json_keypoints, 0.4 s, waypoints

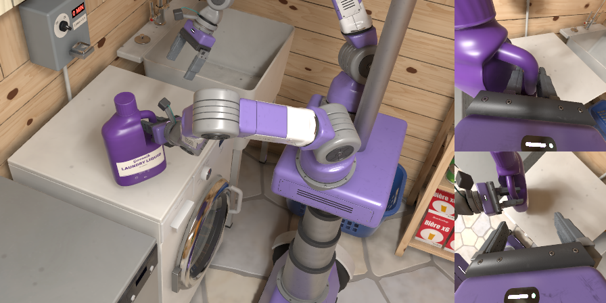R 504 23 345, 32 42 -85, 82 -57 2, 94. L 541 141 203, 81 -42 -41, -48 -88 -6, 31. Camera -49 1140 1206, 24 -68 -69, -92 -39 7
{"right": {"points": [466.0, -27.9, 446.9, 457.7, 55.4, 343.7, 551.1, -10.0, 346.4]}, "left": {"points": [443.4, 190.6, 252.0, 528.9, 118.5, 201.7, 553.1, 162.8, 204.9]}}

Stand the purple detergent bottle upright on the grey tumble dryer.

{"right": {"points": [440.8, -56.9, 444.9, 444.9, 38.6, 352.7, 533.8, -32.6, 353.2]}, "left": {"points": [449.5, 271.5, 255.6, 552.6, 232.2, 207.3, 558.8, 251.1, 209.3]}}
